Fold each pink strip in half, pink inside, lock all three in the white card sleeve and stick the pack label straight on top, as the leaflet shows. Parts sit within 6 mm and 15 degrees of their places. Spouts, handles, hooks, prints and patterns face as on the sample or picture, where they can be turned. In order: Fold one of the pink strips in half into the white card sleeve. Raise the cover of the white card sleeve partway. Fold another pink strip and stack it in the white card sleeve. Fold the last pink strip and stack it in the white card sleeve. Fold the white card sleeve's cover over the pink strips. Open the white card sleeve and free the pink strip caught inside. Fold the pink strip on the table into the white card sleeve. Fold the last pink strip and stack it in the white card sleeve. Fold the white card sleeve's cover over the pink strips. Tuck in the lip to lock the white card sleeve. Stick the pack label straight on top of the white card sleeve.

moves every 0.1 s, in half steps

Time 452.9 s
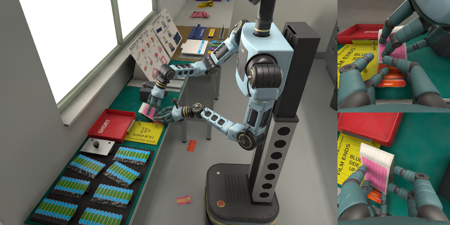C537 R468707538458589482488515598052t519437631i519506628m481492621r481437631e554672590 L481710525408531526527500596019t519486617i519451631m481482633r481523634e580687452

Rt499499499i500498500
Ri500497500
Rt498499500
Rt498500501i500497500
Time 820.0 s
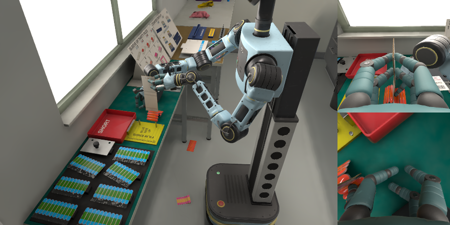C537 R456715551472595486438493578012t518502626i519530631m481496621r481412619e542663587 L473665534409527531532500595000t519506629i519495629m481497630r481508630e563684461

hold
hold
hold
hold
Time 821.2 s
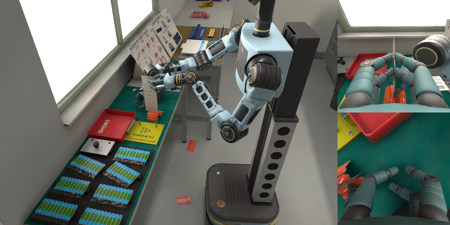C537 R456715551472595486438493578012t518502626i519530631m481496621r481412618e542663587 L473665534409527531532500595000t519506629i519495629m481496630r481508630e564684461

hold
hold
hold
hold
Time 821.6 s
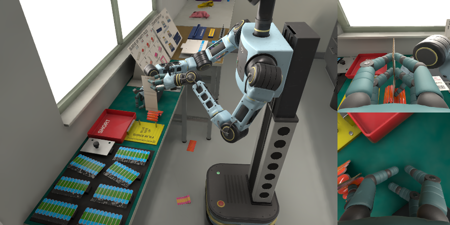C537 R456715551472595486438493578012t518502626i519530631m481496621r481412618e542663587 L473665534409527531532500595000t519506629i519495629m481496630r481508630e564684461

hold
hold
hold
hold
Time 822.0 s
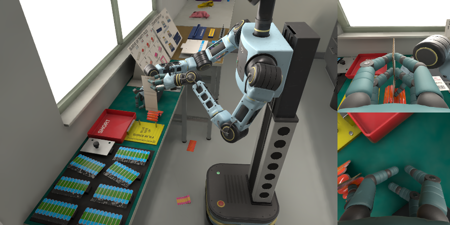C537 R456715551472595486438493578012t518502626i519530631m481496621r481412618e542663587 L473665534409527531532500595000t519506629i519495629m481496630r481508630e564684461

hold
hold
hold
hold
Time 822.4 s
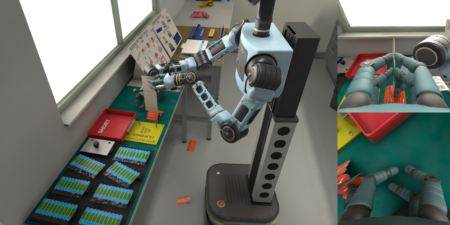C537 R456715551472595486438493578012t518502626i519530631m481496621r481412618e542663587 L473665534409527531532500595000t519506629i519495629m481496630r481508630e564684461

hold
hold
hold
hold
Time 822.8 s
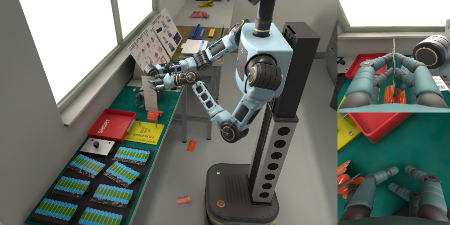C537 R456715551472595486438493578012t518502626i519530631m481496621r481412618e542663587 L473665534409527531532500595000t519506629i519495629m481496630r481508630e564684461

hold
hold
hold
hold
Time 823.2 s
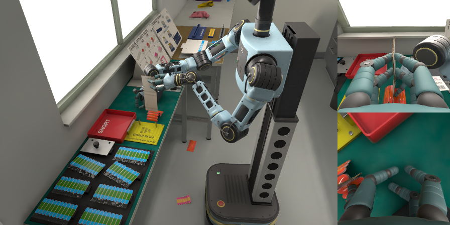C537 R456715551472595486438493578012t518502626i519530631m481496621r481412618e542663587 L473665534409527531532500595000t519506629i519495629m481496630r481508630e564684461

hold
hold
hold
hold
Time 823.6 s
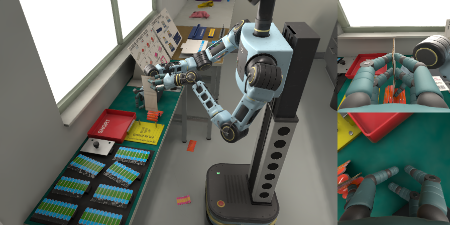C537 R456715551472595486438493578012t518502626i519530631m481496621r481412618e542663587 L473665534409527531532500595000t519506629i519495629m481496630r481508630e564684461

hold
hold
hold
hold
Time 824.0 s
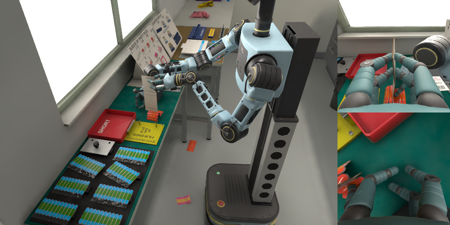C537 R456715551472595486438493578012t518502626i519530631m481496621r481412618e542663587 L473665534409527531532500595000t519506629i519495629m481496630r481508630e564684461

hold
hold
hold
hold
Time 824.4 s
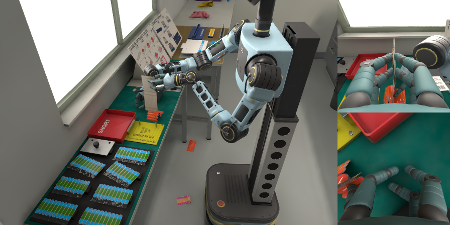C537 R456715551472595486438493578012t518502626i519530631m481496621r481411618e542663587 L473665534409527531532500595000t519506629i519495629m481496630r481508630e564684461

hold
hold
L501496498
hold
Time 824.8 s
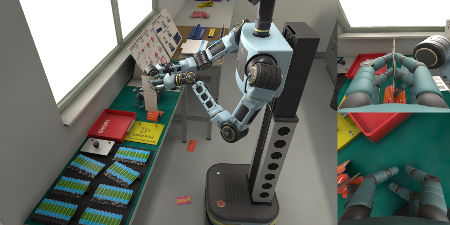C537 R456715551472595486438493578012t518502626i519530631m481496621r481411618e542663587 L473665534409527531532500595000t519506629i519495629m481496630r481508630e564684461

L501494498
hold
hold
hold
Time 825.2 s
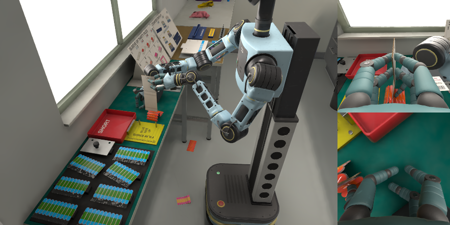C537 R456715551472595486437493578012t518502626i519530631m481496621r481411618e542663587 L473665534409527531532500595000t519506629i519495629m481496630r481507630e563684461

L501494498
hold
hold
hold
